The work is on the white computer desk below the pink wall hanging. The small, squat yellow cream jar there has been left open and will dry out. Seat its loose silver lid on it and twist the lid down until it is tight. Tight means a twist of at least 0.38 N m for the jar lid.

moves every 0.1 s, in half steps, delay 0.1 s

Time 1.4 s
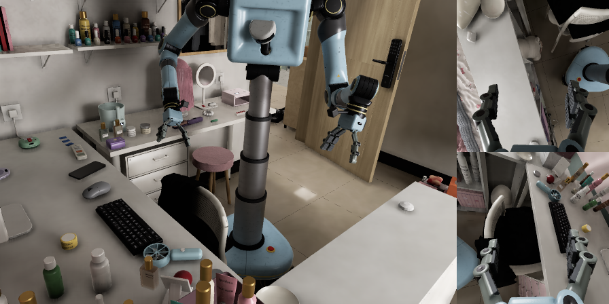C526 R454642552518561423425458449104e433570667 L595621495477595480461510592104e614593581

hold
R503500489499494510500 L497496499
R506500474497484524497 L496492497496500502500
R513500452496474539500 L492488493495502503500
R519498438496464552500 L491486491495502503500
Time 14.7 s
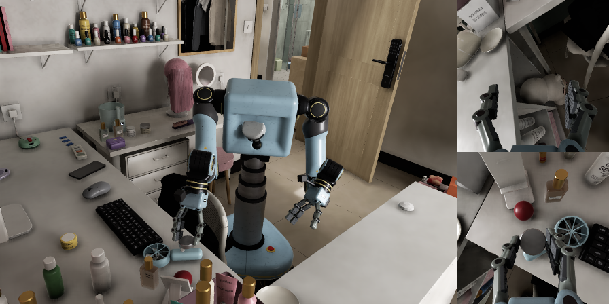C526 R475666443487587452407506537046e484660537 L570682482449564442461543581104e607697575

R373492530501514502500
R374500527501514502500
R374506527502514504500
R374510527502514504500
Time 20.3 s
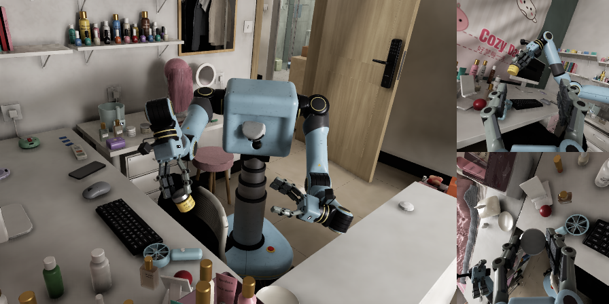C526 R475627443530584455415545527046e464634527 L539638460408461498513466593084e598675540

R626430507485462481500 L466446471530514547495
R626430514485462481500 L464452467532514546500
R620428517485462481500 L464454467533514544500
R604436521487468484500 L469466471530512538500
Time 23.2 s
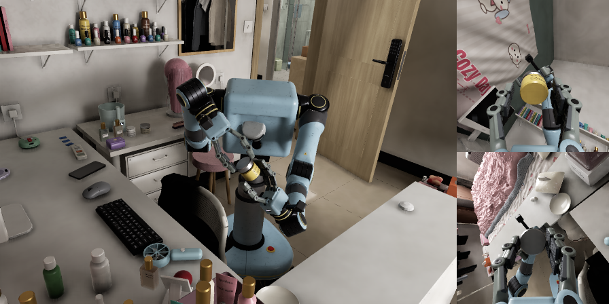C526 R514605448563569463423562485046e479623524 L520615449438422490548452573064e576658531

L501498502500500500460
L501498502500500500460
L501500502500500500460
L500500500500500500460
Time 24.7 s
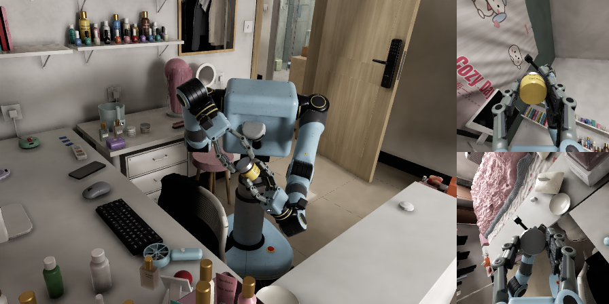C526 R514605448562569463423562485046e479624524 L521615449438422490537460584046e576658531

R501498502499500498500 L500500500433414489500
L500500500433414490500
L500500500433412490500
L500498500433412490500
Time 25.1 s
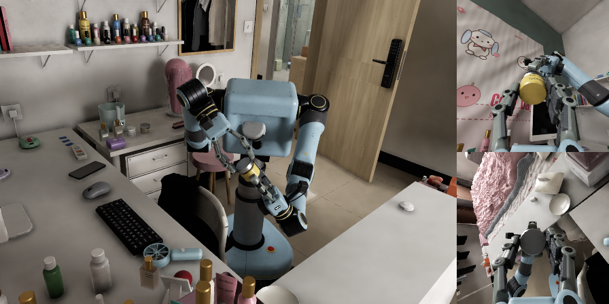C526 R514605448562569462423562485046e479624524 L521615449438422491479505598046e576658531

L499498498433412490500
L499498498433412490500
L501498497433412490500
L502498499434412492500
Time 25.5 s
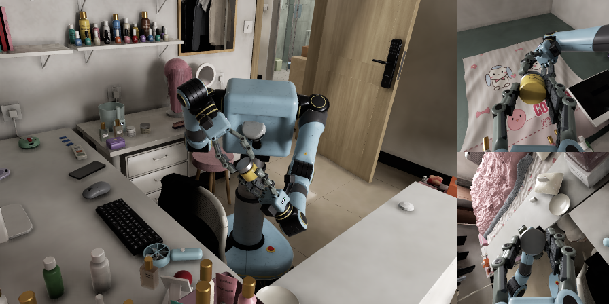C526 R514605448562569462423561485046e479623524 L520615449437423491433547557046e576658531

L501498497433412493500
L501498497433412493500
L502496499433412493500
L502498499433412493500
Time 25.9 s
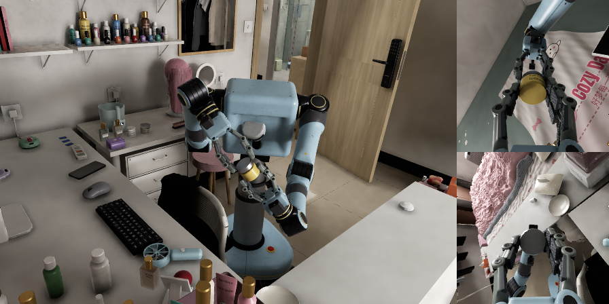C526 R514605448562569462422561485046e479624524 L520615449437423491424564485046e576658531

L502498499433412493500
L502498499432412491500
L502496499432412491500
L503496501432414491500
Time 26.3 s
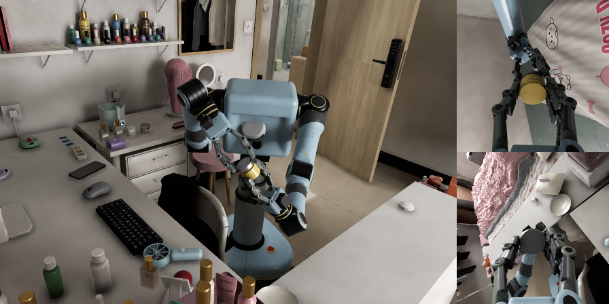C526 R514605448563568462423562485046e479624524 L520615449438422490458544421046e575658531

L503498501433414490500
R497500504 L503498501439420492500
L500498500446430493500
L500496500458446493500
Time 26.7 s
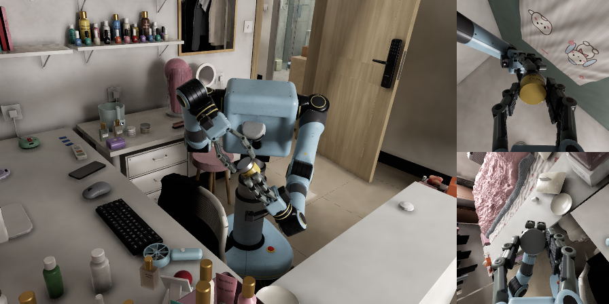C526 R514605448563568463424563485046e479624524 L520615449438422490511504401046e575658531

L502496499469458494500
L503498501482474496500
L503498501
hold
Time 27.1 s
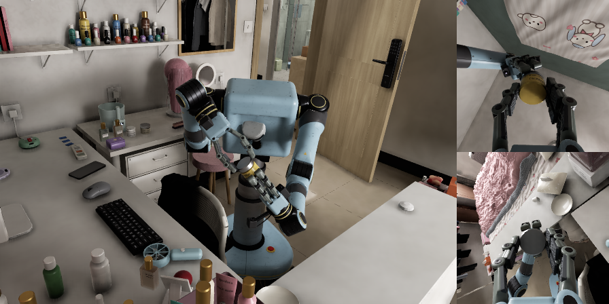C526 R514605448564567463424563483046e479624524 L520615449438422490533486407046e575658531

hold
L503498501498496501530
hold
L500498500
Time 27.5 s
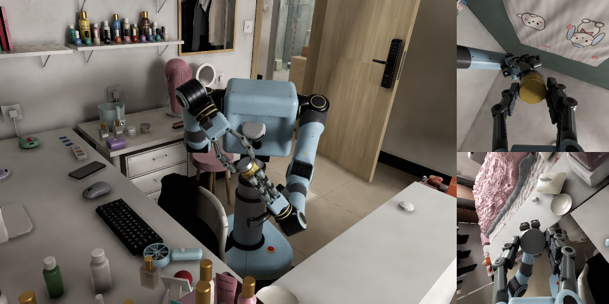C526 R514605448563568463424563485046e479624524 L520614449438422490534485407053e575658532

hold
hold
hold
R491488500
R478470496
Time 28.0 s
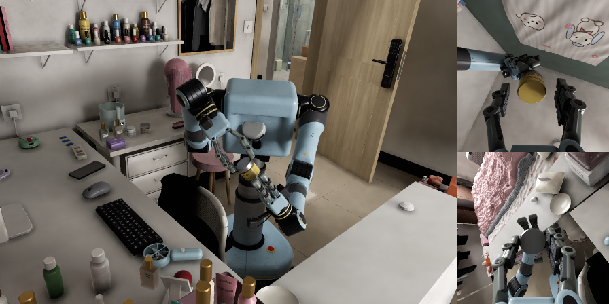C526 R514605448563568463423562485046e479624524 L520614448439422489535485408076e575658532

R451466493501504502500
R423482487503512505500
R401516485505520509500
R389548485507524512500
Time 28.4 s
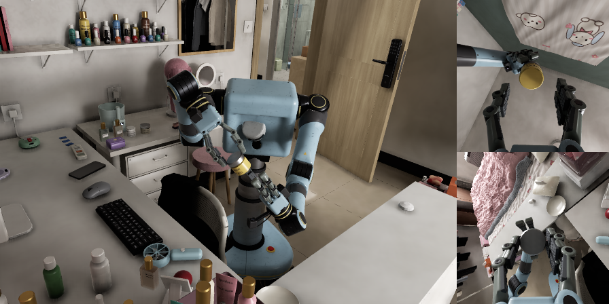C526 R505601446560570461422561488046e474618524 L520614449439422489535485408076e575658532

R387568488510528515500
R385574494511530517500
R386572500511530517500
R386572504510530518500
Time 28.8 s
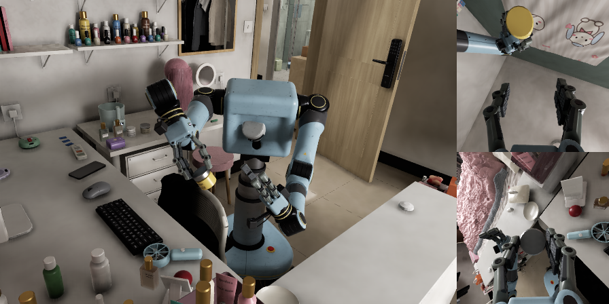C526 R483612443546577456416554507046e465623526 L520614448439422489535485408076e575658532

R386572507510530519500
R384572513512530518500
R383570515511530517500
R383568520510530518500
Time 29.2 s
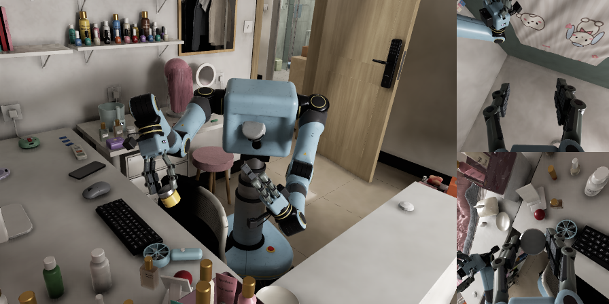C526 R459627444527585454414542528046e457632529 L520614448439422489535485408076e575658532

R384566522509530520500
R384564524509530520500
R383562527507528521500
R381560532507528521500
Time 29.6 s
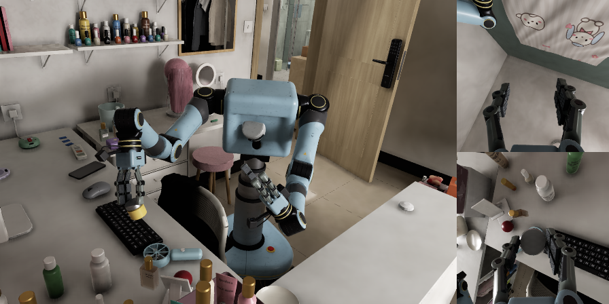C526 R436641448507590456417529548046e448639533 L520614448439422489535485408076e575658532

R380556535506528524500
R380552540506528524500
R382550543507526526500
R382548546507526526500
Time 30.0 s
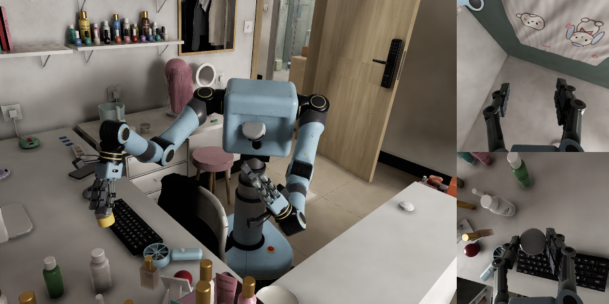C526 R412653454485591461425515564046e440645540 L520614448438422489535485408076e575658532

R395554536506522524500
R413560515504514516500
R436570496503508510500
R455574484
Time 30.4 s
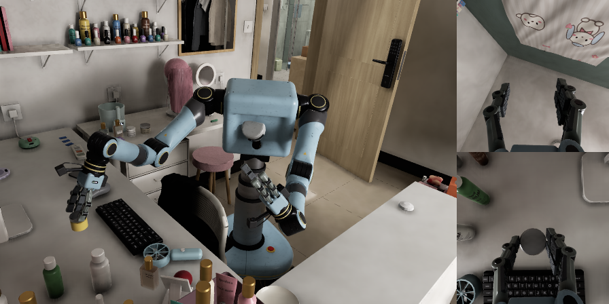C526 R390664461467589469434502575046e434649545 L520614449438422489535485408076e575658532

R475564484499500503500
R490540490
R501518497
R504510500
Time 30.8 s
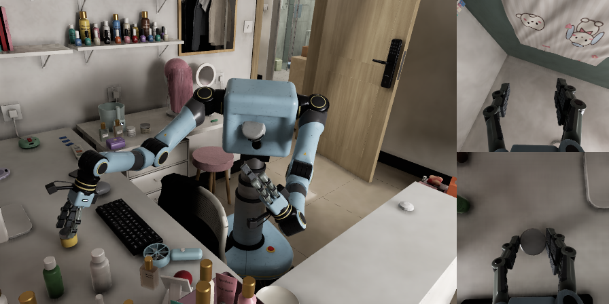C526 R383677458464588470435500576046e434649545 L520614448439422489535485408076e575658532

R503508501
hold
hold
R500502500500500500517
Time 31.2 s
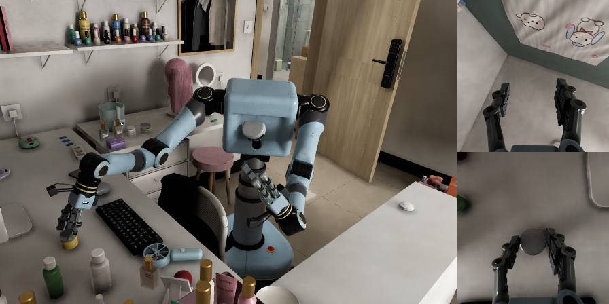C526 R383678458464588469435500576046e435650546 L520614449439422489535485408076e575658532

hold
hold
hold
hold
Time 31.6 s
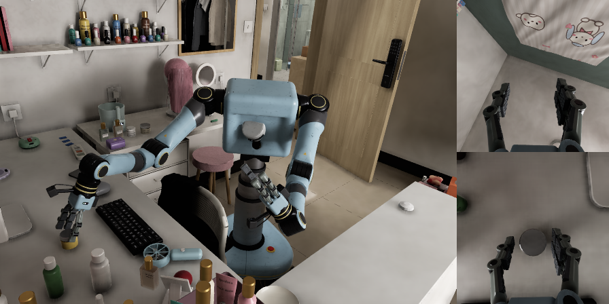C526 R383679458464588469435500576064e435650546 L520614448439422489535485408076e575658532

hold
R506486503
R513464507
R519436515
R526416522
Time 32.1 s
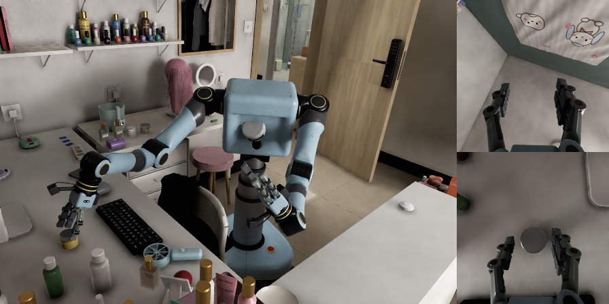C526 R385676458464588469435500576064e435651546 L520614448439422489535485408076e575658532

R529414525
R529426525
R521452518
R510476510
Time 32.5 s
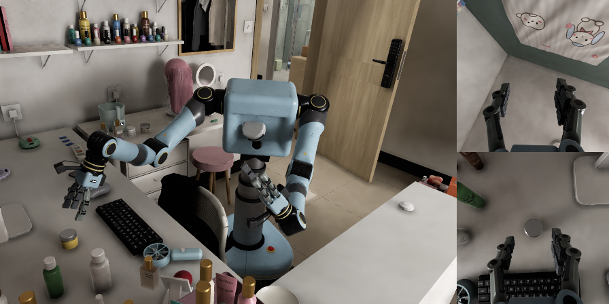C526 R390660463464588469435500576064e434650546 L520614449439422489535485408076e575658532

hold
hold
hold
hold
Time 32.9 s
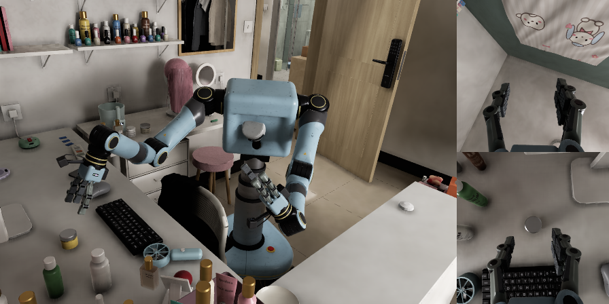C526 R391658464464588469435500576064e434649546 L520614448439422489535485408076e575658532

hold
hold
hold
hold
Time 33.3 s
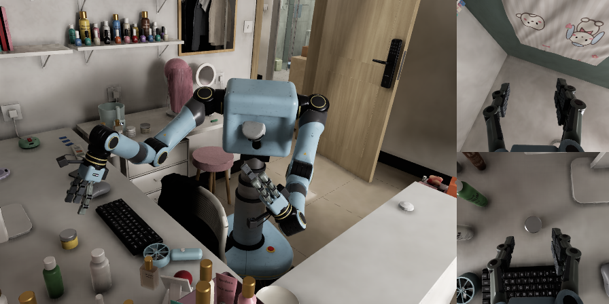C526 R391658464464588469435500576064e434649546 L520614448439422489535485408076e575658532

hold
hold
hold
hold
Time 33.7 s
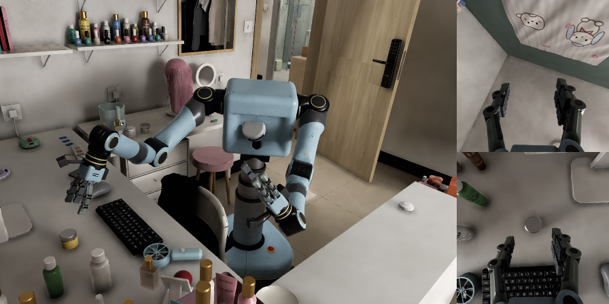C526 R391658464464588469435500576064e434649546 L520614448439422489535485408076e575658532

done
